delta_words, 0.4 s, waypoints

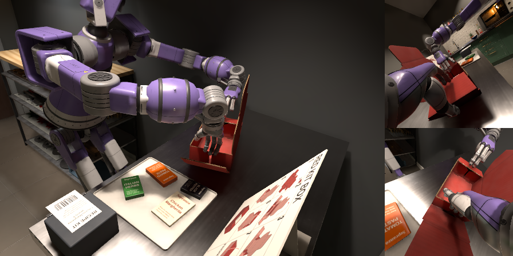R 65 485 649, -14 95 -27, 33 31 89, 0, tips 64 95 80, 23 81 105, 4 84 111, -13 78 106. L 159 473 930, -14 89 -44, 27 46 85, 67, tips 15 -6 125, 24 -88 126, 6 -88 125, -10 -40 66. Base. Camera 558, 3 50 86, 100 -5 0

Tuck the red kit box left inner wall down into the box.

R left 3 down 13 near 3 tipnear 2 tipleft 2t500501499i501503502r499503502 L left 11 down 1 near 33 tipnear 4 tipleft 2 open 1t500500500i500500500m500501500r500500500
